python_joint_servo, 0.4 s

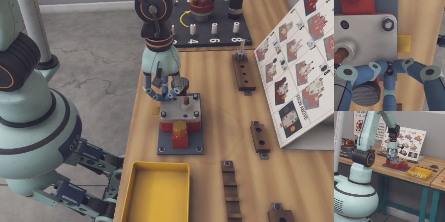R joints -5 1 123 -1 45 -150, 346 30 899, 0 0 -100, -91 41 0, 8, tips 0 -12 146, 11 6 146, -10 6 146. Torso joints 162. Base. Camera 467 -460 1359, -16 67 -72, 98 17 -7
arm.servo_j([-0.087, 0.013, 2.147, -0.023, 0.791, -2.618])
arm.gripper.move(0.008)
arm.move_thumb(0.000, -0.012, 0.146)
arm.move_index(0.011, 0.006, 0.146)
arm.move_middle(-0.010, 0.006, 0.146)
torso.move(0.162)
base.move(0.000, 0.000, 0.000)

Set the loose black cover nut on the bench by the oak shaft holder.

arm.servo_j([-0.087, 0.008, 2.144, -0.024, 0.799, -2.788])
arm.gripper.move(0.000)
arm.move_thumb(0.000, -0.004, 0.142)
arm.move_index(0.001, 0.001, 0.140)
arm.move_middle(-0.001, 0.001, 0.140)
